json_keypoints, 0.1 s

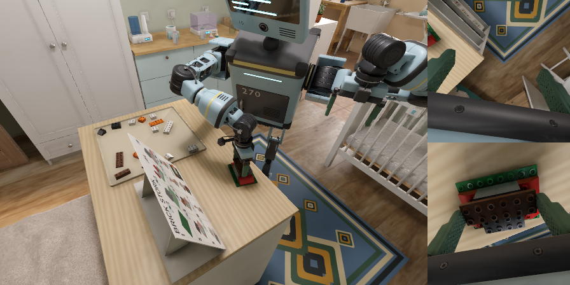R 447 37 906, 0 1 -100, -75 -66 -1, 95. L 338 340 1185, 0 0 -100, 0 100 0, 110. Base. Camera 1048 201 1583, -67 -32 -67, -45 89 2
{"right": {"points": [447.3, 36.0, 1025.6, 490.0, 75.3, 905.9, 403.9, -0.6, 905.3]}, "left": {"points": [338.3, 339.8, 1305.1, 338.4, 404.6, 1185.0, 338.4, 274.6, 1185.2]}, "base": [0.0, 0.0, 0.000]}

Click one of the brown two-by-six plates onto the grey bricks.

{"right": {"points": [447.3, 36.0, 1020.6, 486.4, 72.1, 900.9, 407.5, 2.6, 900.3]}, "left": {"points": [338.3, 339.9, 1305.4, 338.4, 404.7, 1185.3, 338.4, 274.7, 1185.6]}, "base": [-0.1, 0.0, 0.000]}
